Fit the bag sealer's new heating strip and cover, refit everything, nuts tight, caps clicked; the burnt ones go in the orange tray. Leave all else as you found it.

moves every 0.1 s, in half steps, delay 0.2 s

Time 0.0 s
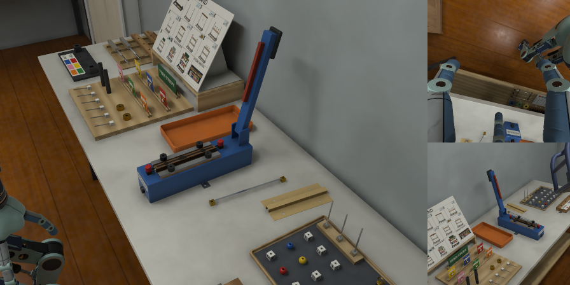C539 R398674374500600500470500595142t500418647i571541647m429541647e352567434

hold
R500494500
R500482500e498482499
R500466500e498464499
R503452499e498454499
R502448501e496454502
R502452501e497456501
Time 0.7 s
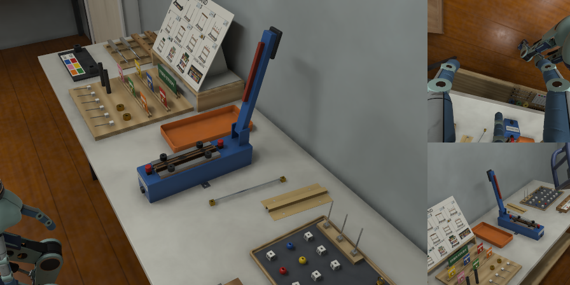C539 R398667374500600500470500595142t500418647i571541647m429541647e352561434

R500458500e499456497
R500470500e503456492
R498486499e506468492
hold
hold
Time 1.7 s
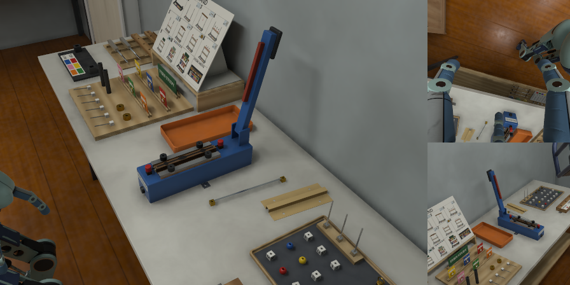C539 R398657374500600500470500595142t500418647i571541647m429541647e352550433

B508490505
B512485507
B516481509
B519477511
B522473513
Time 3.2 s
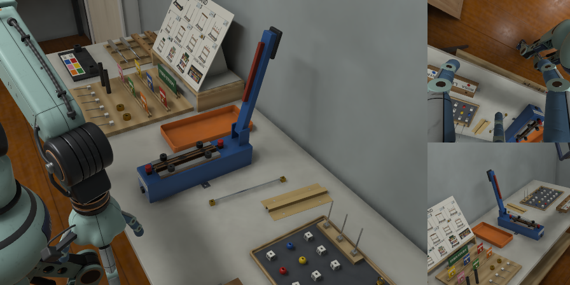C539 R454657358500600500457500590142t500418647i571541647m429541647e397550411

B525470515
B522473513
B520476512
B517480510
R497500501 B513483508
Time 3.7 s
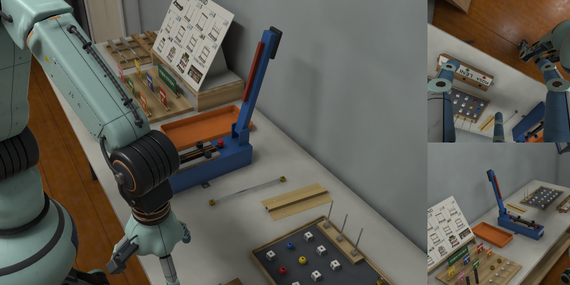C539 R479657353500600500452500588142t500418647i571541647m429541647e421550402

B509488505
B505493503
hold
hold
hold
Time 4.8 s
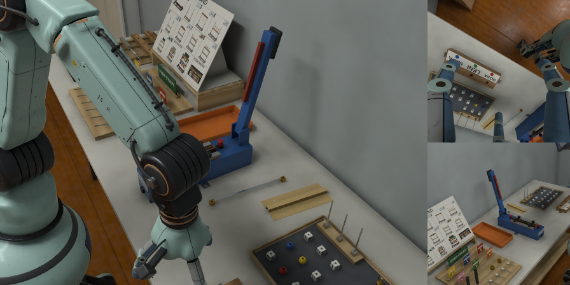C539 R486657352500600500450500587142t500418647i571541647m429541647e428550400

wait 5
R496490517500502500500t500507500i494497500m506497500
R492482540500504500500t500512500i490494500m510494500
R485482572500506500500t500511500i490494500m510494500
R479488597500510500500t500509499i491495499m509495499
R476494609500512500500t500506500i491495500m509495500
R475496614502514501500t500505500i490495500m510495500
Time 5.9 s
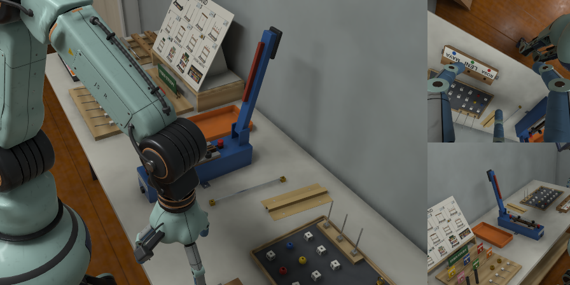C539 R484654363500600499454501589124t500430647i560535647m440535647e420547408

R475498614502516501500t500506500i490494500m510494500
R477500615503516499500t500507500i490494500m510494500
R477502615503516499500t500508500i491495500m509495500
R474500616502518501500t500508500i496498500m504498500
R474500616502518501500t500508500i497498500m503498500
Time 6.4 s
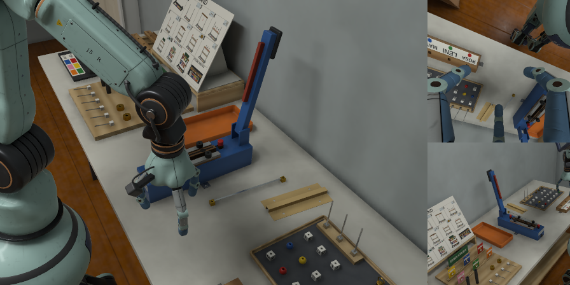C539 R478653394500600499466501594096t500440647i546527647m454527647e405544416

R477500615504518501500t500508500i498499500m502499500
R477500615504518501500t500505500i487493498m513493498
R476502617502518501500t500501500i499499500m501499500
R476502617502516501500t500510499i489493498m511493498
R477502615504516501500t500501500i505503501m495503501
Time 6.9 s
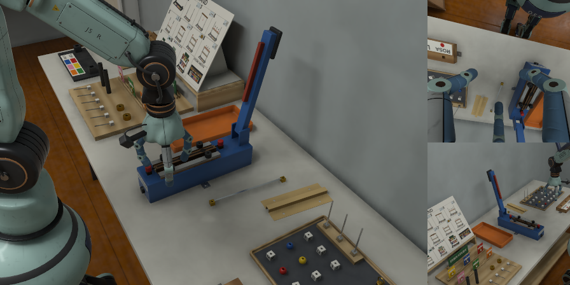C539 R471653425500600499483501598075t500451647i537522646m463522646e399543413

R477506615504516501500
R478512613502514501500
R480526607502512501500
R483538595502510501500
R488542560503508502500
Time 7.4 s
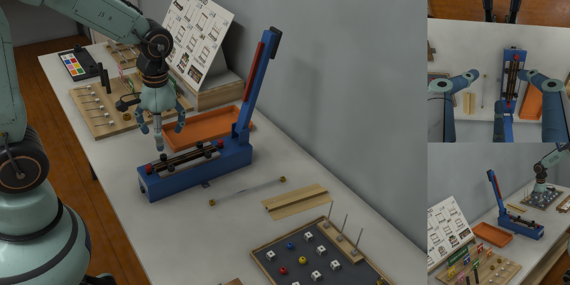C539 R465655455500600499496501600079t500452647i541524647m459524647e407544415

R494538530503506499500
R499522509
R501508503
hold
hold
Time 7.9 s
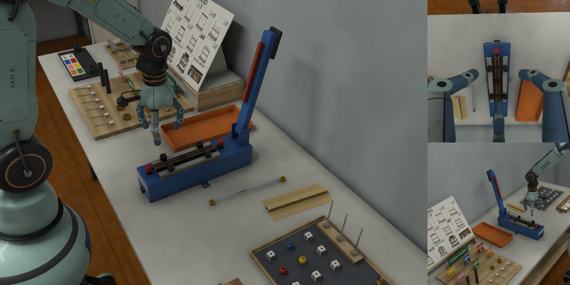C539 R463664467500600499502501600080t500452647i541524647m459524647e414546421

hold
R513488509502514501500t500512500i490494500m510494500
R529478522502530501500
R544482538500550500500t500512500i489494500m511494500
R556490549500568500500t500513500i489493500m511493500
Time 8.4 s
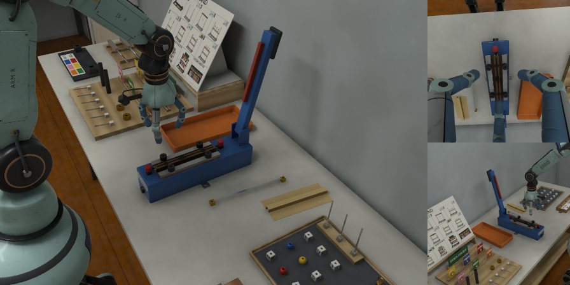C539 R466661469500600500512500599065t500460647i535521647m465520647e415546422

R560498551500576500500t500504499i495497498m505497498
R558504547500578500500t500516495i480488492m520488492
R553514543500578500500t500503499i496497499m504497499
R548528540500578500500t500516494i482489492m518489492
R541546533500578500500t500498503i505503504m495503504
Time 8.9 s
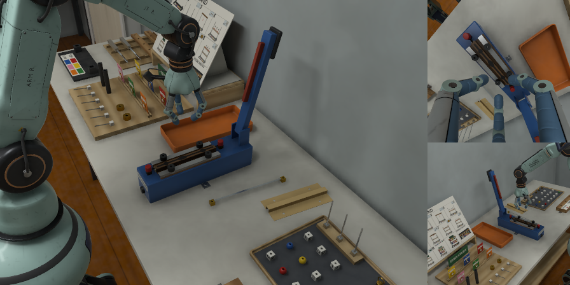C539 R481662481500600500572501569027t500476644i518510643m482510643e427552432

R533560525501578498500t500508498i490494496m511494496
R522570518501572498500t500493504i509506505m491506505
R510574510501564498500
R504560505501540498500
R500542500500518500500i504502501
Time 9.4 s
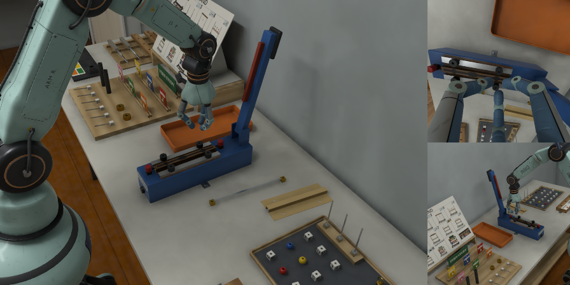C539 R489678488500600500600500508028t500477646i518511645m482511645e438561442

R498520499
R500506500m499500500
hold
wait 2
R500510500
R498518499
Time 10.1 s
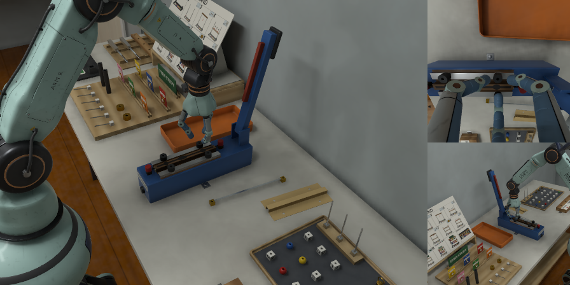C539 R489684488500600500600500500036t500474647i522513646m477513647e440563444

R498522499
R500518500
R500512500
hold
hold
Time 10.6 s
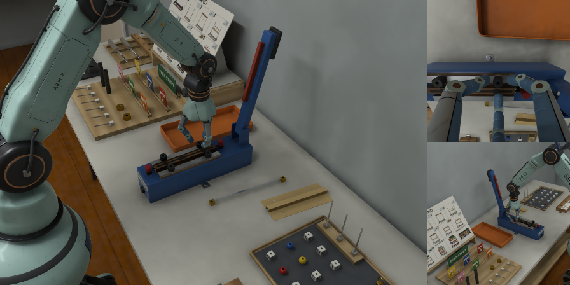C539 R489688488500600500600500500036t500474647i522513646m477513647e442565446

Rt500501500m501500500
Rt500506498i494496498m507496498
Rt500501500i499500500m501499500
Rt500507498i492495497m508495497
Rt500498501i502501501m498501501
Ri502501501
hold
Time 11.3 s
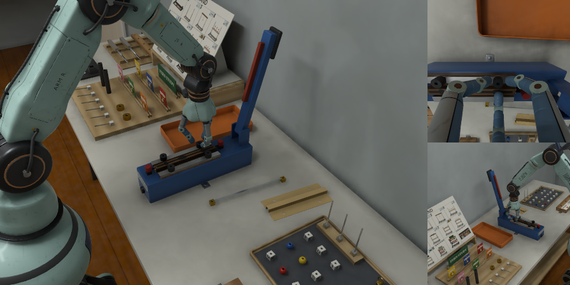C539 R489688488500600500600500500028t500478646i519511646m481511646e442565446

hold
R500504500
R500508500
R500510500
R500510500
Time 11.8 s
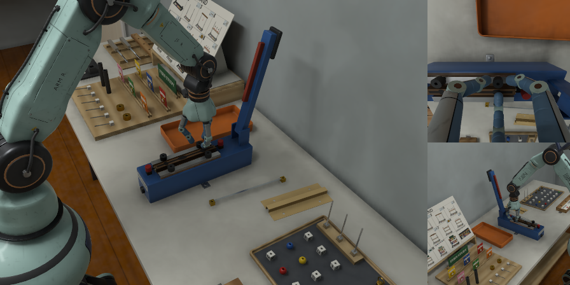C539 R489689488500600500600500500032t500476647i521512646m479512647e443565446

R500510500
R500500500
hold
hold
hold
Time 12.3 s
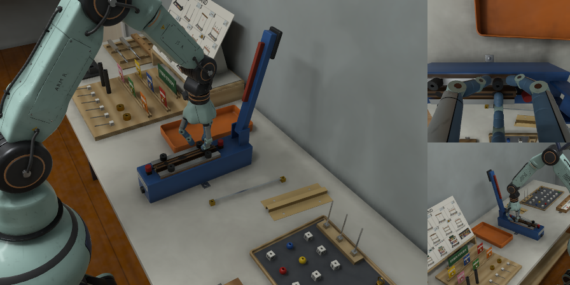C539 R489690488500600500600500500032t500476647i521512646m479512647e443566446

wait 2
R498500499500504500500t500502500i499500500m501500500
R498500499501520498500t500503499i497498499m504498499
R497498501501540498500t500509496i489494495m511493495
R499498502500564500500t500516493i481489490m519489490
R500500500500582500500t500499501i502501501m499501501
R500502500500590500500t500498501i501501501m500500501
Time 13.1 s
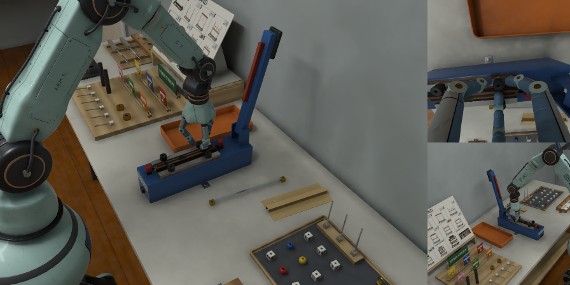C539 R488690488500600500598500478019t500482645i515508644m485508644e442565446

R500504500500592500500t500490505i509506506m491505505
R500504500502592501500t500495502i505504503m492504504
R500502500502590501500i504502502m491503503
R500500500500574500500t500499500m497501501
R500500500500552500500t500501500m501499500
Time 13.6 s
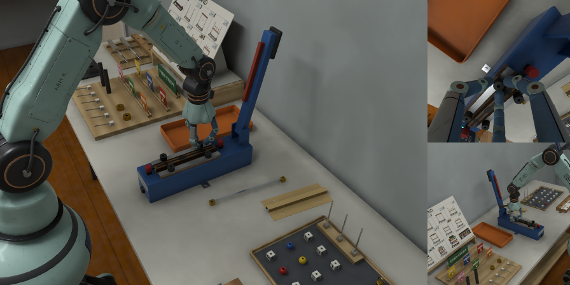C539 R489690487500600501550500413026t500479647i518510647m482511647e443565446

R500504500500528500500m502499499
R500506500t500505500i496498500m506497499
Rt500505500m506497499
Rt500505500i496499501
Rt500505500i496498500m504497500
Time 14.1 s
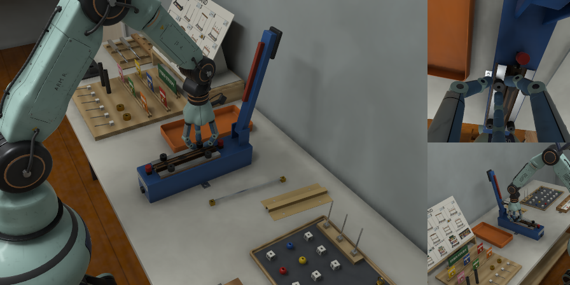C539 R489691488500600500518500402022t500481647i516509646m483510647e443566446

Rt500502499i497499499m503498499
Rt500509495i488494493m512493493
Rt500515491i480489487m520489487
Ri480489487
Ri481490488
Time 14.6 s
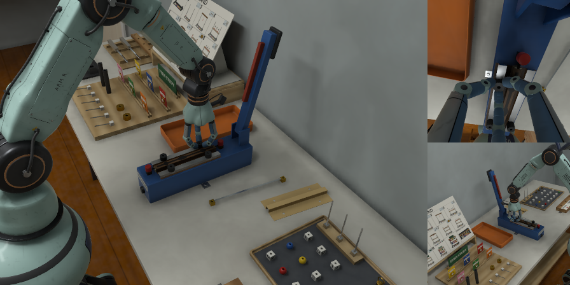C539 R489691487500600500518500402014t500486646i513507646m487508646e443566446

hold
Rm518489488
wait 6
R500496500500476500500
R498496499500450500500
R498498499500422500500t500514492i480489487m520489487
R498496499500400500500t500516491i478488485m522488485
R498496499500390500500
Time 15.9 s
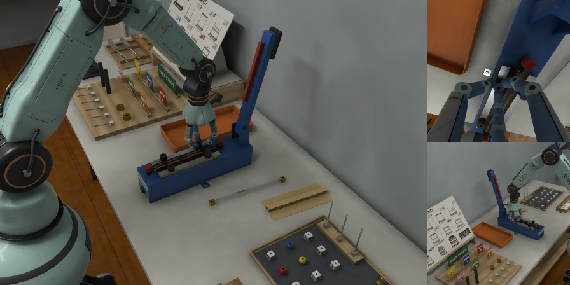C539 R489691488500600500551500414013t500486646i513507646m487507646e443566446

R500498500500388500500
R501496498500386500500
R501496498500386500500
R500496500501386498500
R500496500501386498500
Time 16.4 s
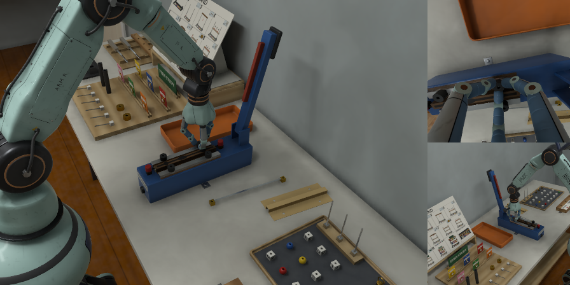C539 R488691488500600500600500500013t500486646i513507646m487507646e443566447

R501496498500386500500
R501496498498388499500
R500496500500386500500
R500496500500386500500
R501496498501388498500i479489486
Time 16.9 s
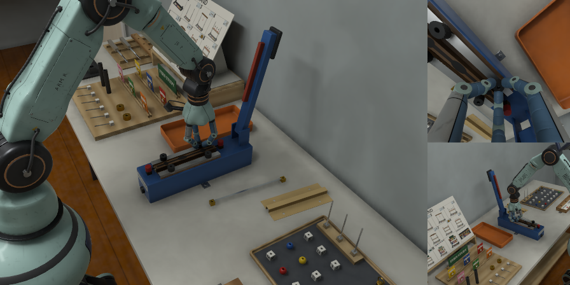C539 R488691487500600500549500587013t500486646i513507645m487507646e443566446

R500496500501386498500
R502496501500386500500
R502498501500388500500
R500496500501386498500
R500496500501386498500
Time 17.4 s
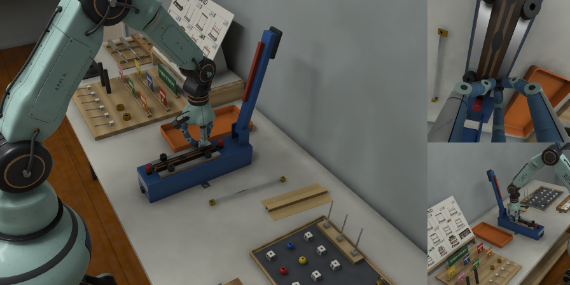C539 R488691487500600500449500586013t500486646i513507646m487507646e443566446

R499498502498388499500
R499496502498388499500
R499496502500386500500
R500496500500390500500t500512493i484492490m517491489
R499496502500410500500t500504498i494497497m506497497
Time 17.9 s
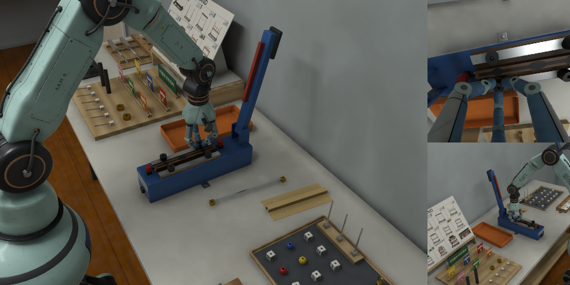C539 R489691487500600500400500497013t500486646i513507646m487507646e443566446

R499496502500438500500t500499500i501500500m499500500
R500494500500488500500t500497500i502501500m497502500
R498492499500536500500t500497500i502501500
R498494499500578500500
R498500499500602500500
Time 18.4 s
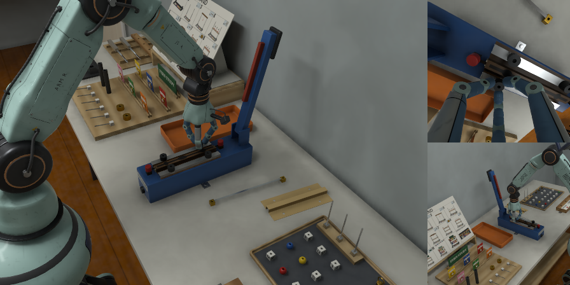C539 R489690487500600500406500465019t500483646i516508646m484509646e443565446

R500502500500612500500t500498500i501501500m499501500
R500500500500614500500i502502500
R500500500502612501500t500498501m498501501
R500500500502612501500
R500500500500612500500
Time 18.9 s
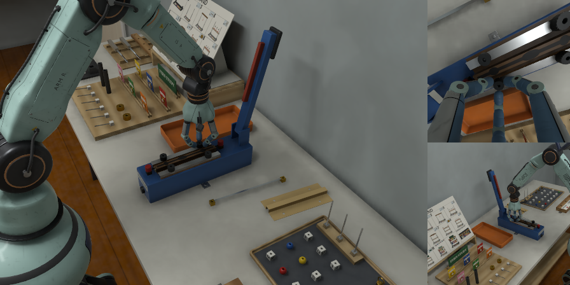C539 R488690487500600500421500561024t500480646i517510646m483510646e442565446

R500500500499614502500t500499500
R500500500499612502500
R500500500500612500500
R500500500500614500500
R500500500500614500500
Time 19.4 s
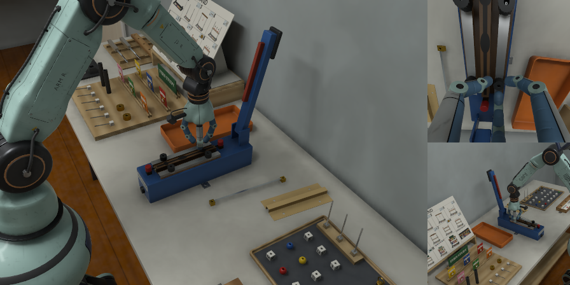C539 R488690487500600500513500599026t500479647i518510646m482510647e442565446

R500500500500614500500
R500500500502612501500
R500500500502614501500
R500500500500614500500
R500500500500612500500
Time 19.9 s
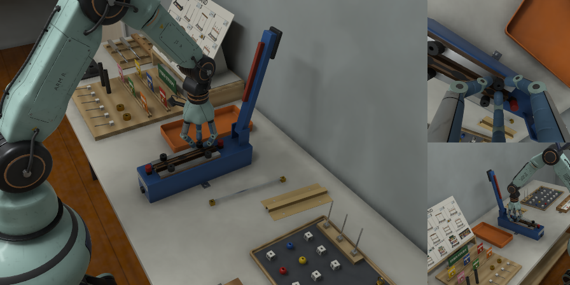C539 R488690487500600500593500537026t500479647i518510646m482510647e442565446

R500500500500612500500
R500500500500614500500
R500500500500614500500
R500500500502614501500
R500502500502608501500t500505500i497498501m505498500
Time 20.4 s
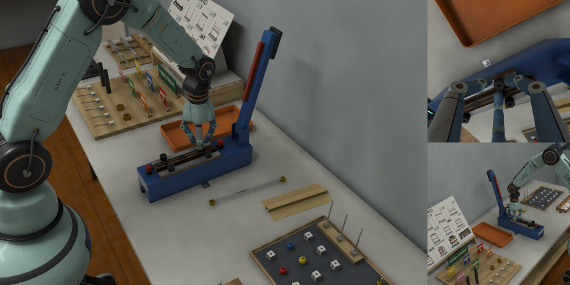C539 R488690487500600500577500437026t500479647i518510646m482510647e442565446

R500504500500590500500
R500504500500566500500t500505500i496498500m505497500
R500502500500536500500t500505500i495497500m504498500
Rt500506497i491495495m508495495
Rt500511494i486492492m514491491
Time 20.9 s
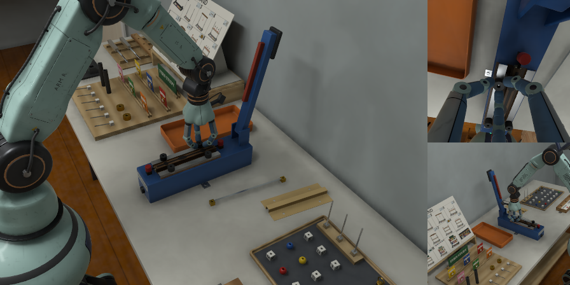C539 R488690487500600500517500402017t500484647i515508647m486508647e443565446

Rt500513492i484491489m517490489
R502500501500500500500t500513493m515490490
Rt500512494i485492491
R500500500500488500500t500511495i487492493m514491492
R502500501500464500500i486491492m514490491
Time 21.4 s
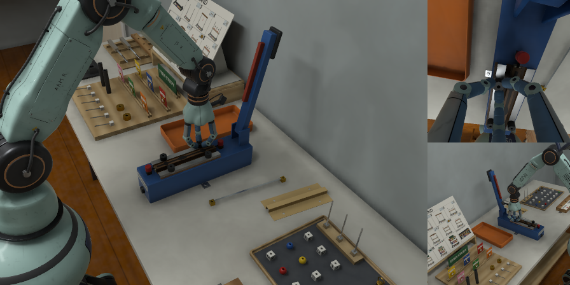C539 R488691487500600500517500401014t500485646i513508646m488508646e443565446

R502500501500436500500t500509496i489493494m512492493
R499500502500410500500i490493494m512493494
R499500502500394500500t500510495i490491493m513493492
R500500500500388500500t500511494i488490492m515492491
R500500500500386500500t500512494i487489491m516490490
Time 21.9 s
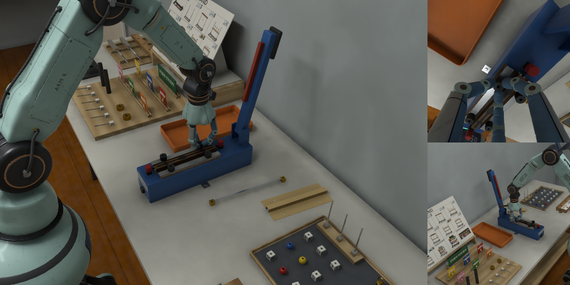C539 R489691487500600500573500432014t500485646i512508646m487507646e443566446

R499500502500384500500m516491491
R499500502500388500500i487490492m515491491
R500498500500386500500i488490492
R500498500500386500500
R500500500501386498500
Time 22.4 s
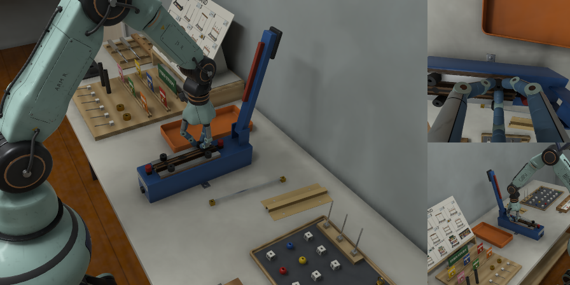C539 R489691487500600500595500531014t500485646i512508646m487507646e443566446

R498500499501388498500
R500498500500388500500
R500500500500386500500
R500500500500386500500
R500498500500388500500
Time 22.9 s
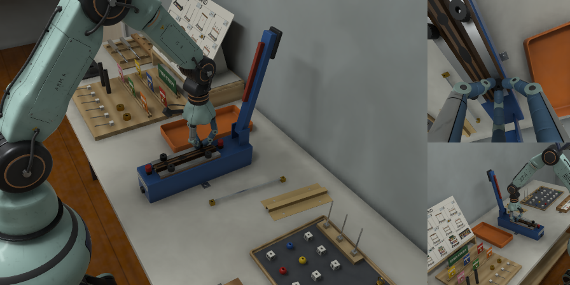C539 R489691488500600500520500598014t500485646i512508646m487507646e443566446

R500500500500386500500i488489492
R500500500500388500500
R500498500501386498500
R500500500501386498500
R501500498500386500500
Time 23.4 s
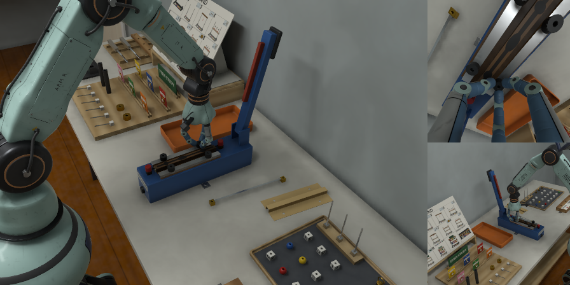C539 R488691488500600500425500566014t500485646i513508646m487507646e443566446

R500498500498386499500
R500500500501386498500
R501500498501398498500t500506497i494494496m508495496
R501498498500422500500t500501500i499500500m500500501
R502498501500464500500t500498500i502501500m498501500
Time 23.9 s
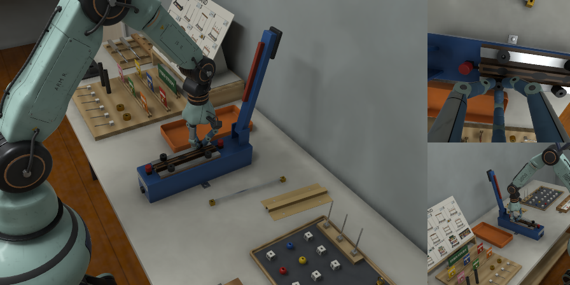C539 R488691487500600500403500477014t500485646i513508646m488507646e443565446

R502496501500514500500t500497500i503502500m497502500
R500496500500558500500
R500498500500590500500
R500500500500608500500t500499500i502500500m498501500
R500500500499614502500t500498500i502500500
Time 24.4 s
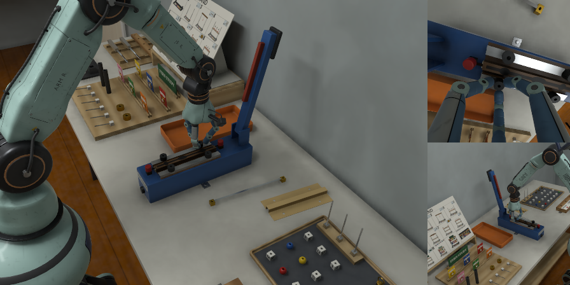C539 R489690487500600500400500491021t500481646i515510646m484509646e442565446

R500500500499614502500
R500500500500614500500
R498500499500612500500m499500500
R498500499500612500500
R500500500500614500500
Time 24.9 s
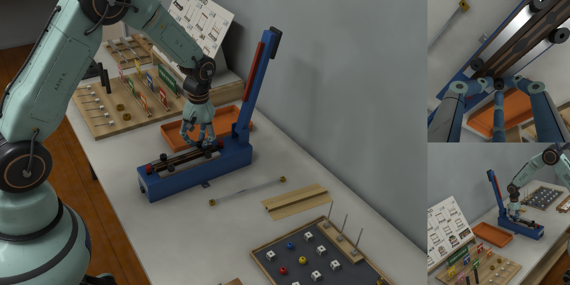C539 R488690487500600500443500582025t500480646i517510646m482510646e442565446

R502500501500614500500
R502500501502614501500
R500500500502614501500
R500500500499614502500
R500500500499612502500
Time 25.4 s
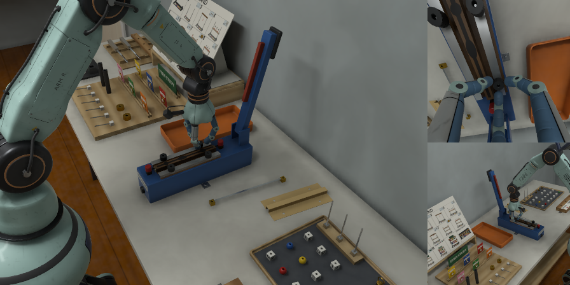C539 R489690487500600500544500590025t500479646i517510646m482510646e442565446

R500500500500614500500
R498500499500614500500
R498500499500614500500
R500500500500614500500
R500500500500614500500
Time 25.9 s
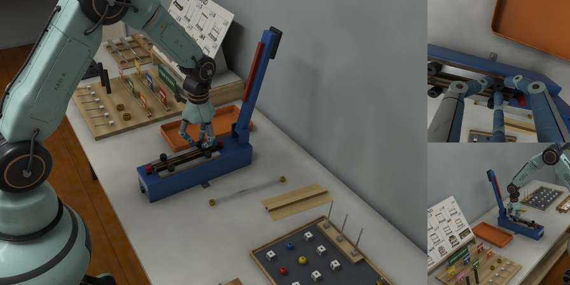C539 R488690487500600500600500506025t500479646i517510646m482510646e442565446

R500500500500614500500
R500500500500614500500
R500500500500612500500
R500502500500600500500t500504500i497498500m504498500
R500504500500580500500
